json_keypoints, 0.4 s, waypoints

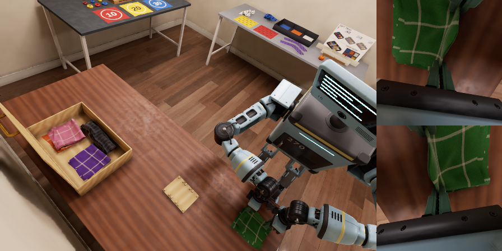R 474 -49 36, 10 8 -99, 99 -1 10, 3. L 480 59 37, 10 -10 -99, -99 1 -10, 4. Base. Camera 1029 -230 1005, -58 -29 -76, -62 76 19
{"right": {"points": [462.3, -59.0, 154.9, 462.8, -48.8, 34.8, 485.8, -49.1, 37.1]}, "left": {"points": [468.4, 70.5, 156.1, 468.4, 58.9, 36.0, 492.5, 58.7, 38.5]}, "base": [0.0, 0.0, 0.000]}

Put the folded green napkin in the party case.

{"right": {"points": [517.1, -58.3, 279.5, 542.2, -49.9, 161.9, 565.5, -50.0, 169.3]}, "left": {"points": [520.3, 68.2, 279.9, 544.0, 56.9, 162.1, 568.9, 56.7, 170.0]}, "base": [0.0, -0.1, 0.000]}
